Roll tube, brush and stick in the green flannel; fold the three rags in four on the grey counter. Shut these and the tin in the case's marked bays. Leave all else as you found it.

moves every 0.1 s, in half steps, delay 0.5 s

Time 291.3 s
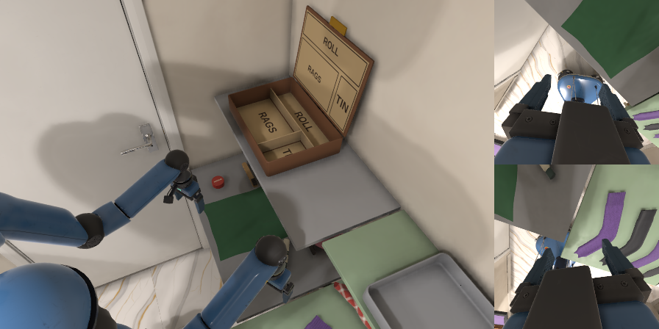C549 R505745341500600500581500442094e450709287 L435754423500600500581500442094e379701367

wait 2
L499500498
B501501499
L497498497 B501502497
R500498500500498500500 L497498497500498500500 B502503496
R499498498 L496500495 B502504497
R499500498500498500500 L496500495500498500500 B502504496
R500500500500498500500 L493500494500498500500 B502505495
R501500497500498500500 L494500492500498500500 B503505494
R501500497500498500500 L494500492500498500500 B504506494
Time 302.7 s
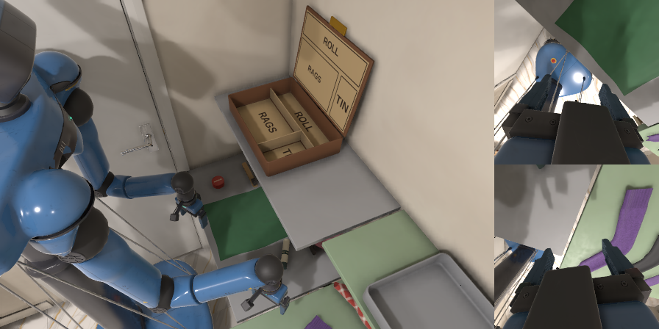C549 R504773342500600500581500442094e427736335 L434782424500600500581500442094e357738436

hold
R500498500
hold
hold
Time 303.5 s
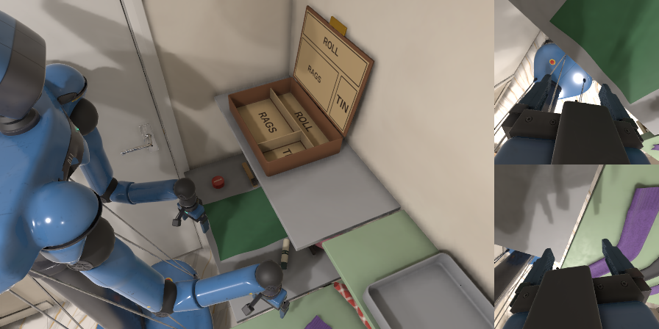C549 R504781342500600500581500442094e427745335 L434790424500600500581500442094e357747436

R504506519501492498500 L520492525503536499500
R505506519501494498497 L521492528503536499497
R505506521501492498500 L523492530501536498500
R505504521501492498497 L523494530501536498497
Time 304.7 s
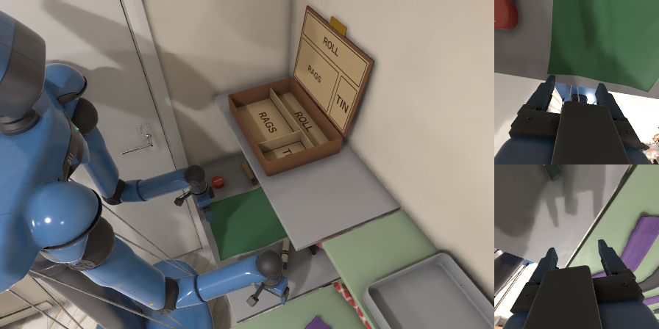C549 R506784352502600501588498453080e428745337 L445787437503600502534501406080e365747434

R508502529501492498500 L529498537501536498500
R508502529500492500500 L529498537500536500497
R508504529499492502500 L528500539502534501500
R510504530499492502496 L529500541502534501497
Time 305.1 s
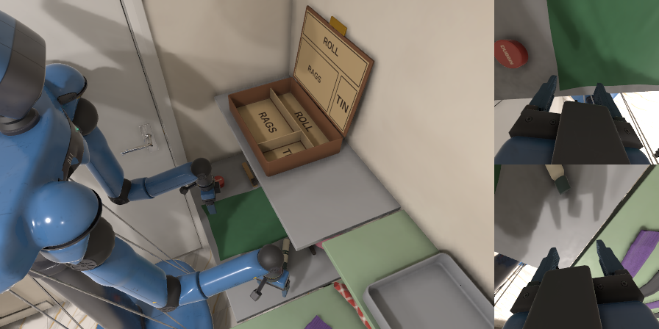C549 R508785357504600501591497458074e430745339 L451786445504600502507502400074e371747435

R509504531500492500500 L531502542501536503500
R508502533500492500500 L533502543501536503500
R510502534499492502500 L534502545501536503500
R510502534499492502496 L533502547501536503495
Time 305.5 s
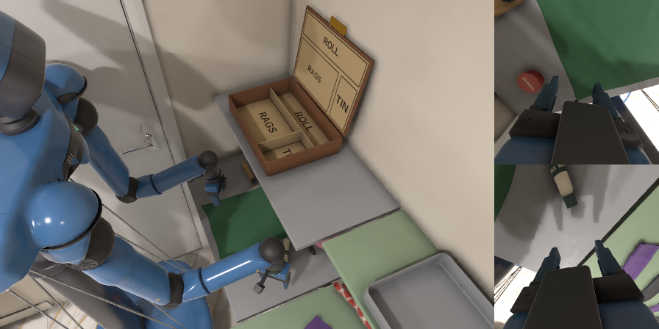C549 R510786363504600502593497464069e432744341 L457786453506600502480503402066e378747436

R512502535499494502500 L535502548501536503500
R511502537499494502500 L535504548501536503500
R513502537500492500500 L536504551501534503500
R513502539499492502496 L536504551500534500495
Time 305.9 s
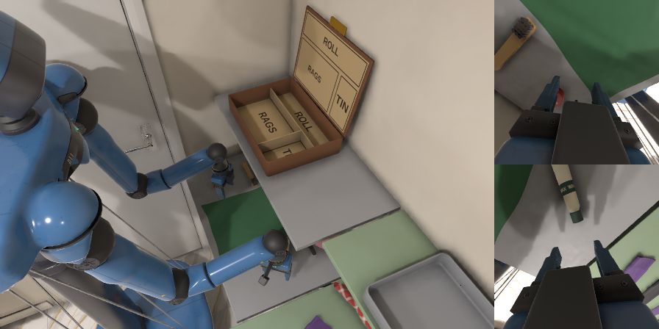C549 R512787370503600501595497470065e435743343 L464786462505600501454503411063e387746440

R515502540499492502500 L537506553500536500500
R515502540500492500500 L537506553501536503500
R511502537502492501500 L535504548501532503500
R511500532501494503500 L529504541502526501497
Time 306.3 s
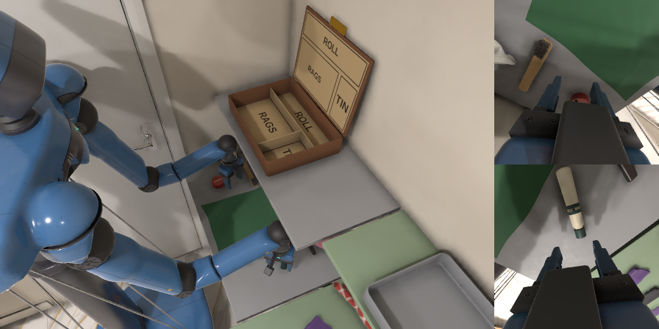C549 R514788378502600500597498475061e440740347 L472787473502600500431502427058e397742445

R508500524499496502500 L522504532502520501500
R505498515500498500497 L515502523500514500500
R502498507500498500497 L508500512500508500500
R501498503500500500497
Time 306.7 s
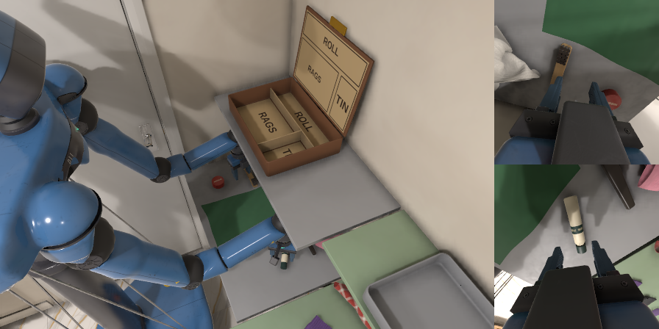C549 R517788387501600500598499481057e445737352 L480789485501600500414500448053e407737452

hold
hold
R498500499
hold
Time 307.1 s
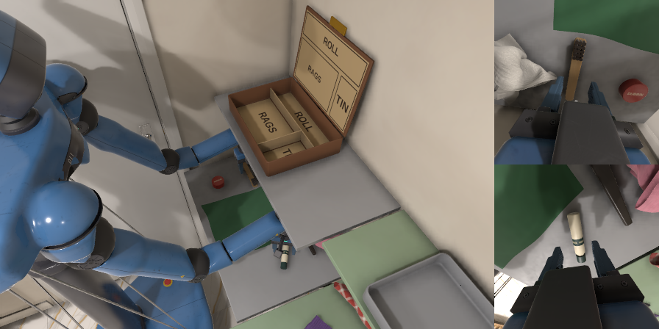C549 R519789393500600500599500484057e449735355 L485790492500600500407500463050e414732457

hold
hold
R500502500 L500500500
R500506500 L500502500
R499510502 L501506498
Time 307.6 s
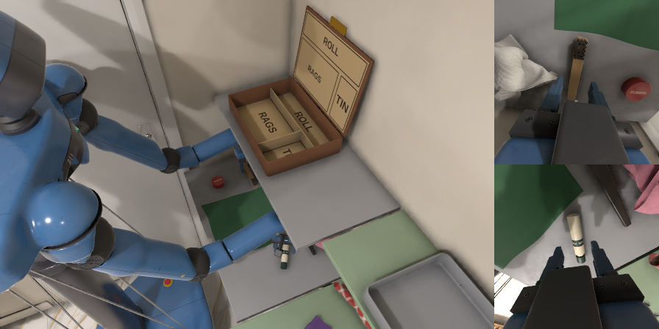C549 R519788393500600500599500484054e449735356 L486790492500600500407500464050e414732457

R499512502500500500497 L501506498501500498497
R499510502 L501506498
R500510500501500498500 L501506498
R500510500 L501508498
R499510502 L501508498
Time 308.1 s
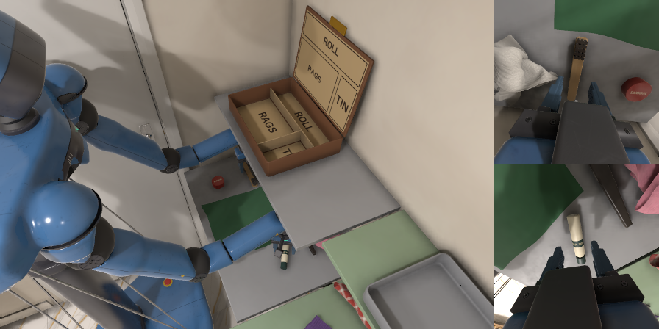C549 R519789393500600500599500484054e449735356 L486790492500600500407500464050e414732457

R501510503 L501508498500500500496
R499510502 L501510498
R500510500500502500496 L501510498
R500510500 L501510498
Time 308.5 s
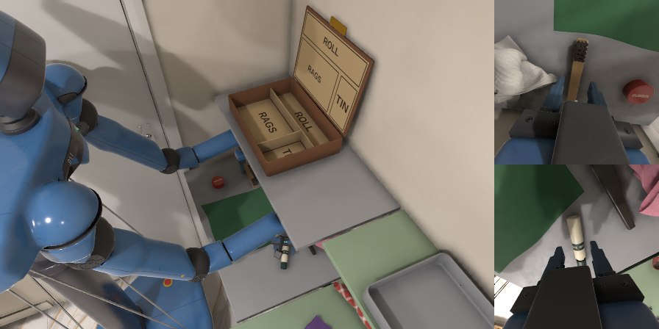C549 R519792393500600500599500484051e449735356 L486792492500600500407500464047e414732457

R500506500 L501510498500500500497
R499504502 L500510500
R499504502 L500510500
R500504500 L500510500
